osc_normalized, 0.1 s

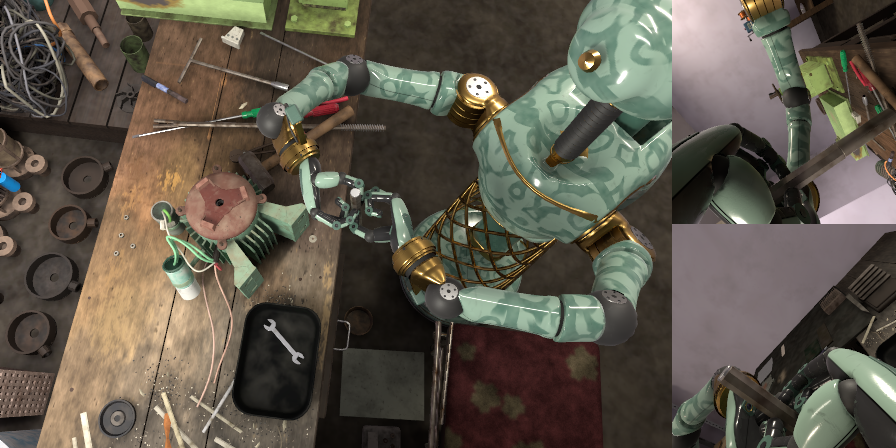R 406 -113 318, -54 84 7, 80 54 -26, 7, tips 14 22 91, 16 46 92, 6 37 62. L 407 -132 291, 50 -81 -29, 82 56 -13, 4, tips 16 -26 91, 17 -47 93, 5 -38 53. Camera 594 68 1023, -19 -25 -95, -79 61 0

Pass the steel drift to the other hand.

[0.000, 0.000, 0.000, 0.000, 0.000, 0.000, 1.00, 0.007, 0.044, -0.032, 0.007, -0.038, -0.029, 0.000, 0.000, -0.006, 0.000, 0.000, 0.000, 0.000, 0.000, 0.000, 1.00, 0.000, 0.000, 0.000, 0.000, 0.000, 0.000, 0.000, 0.000, 0.000]
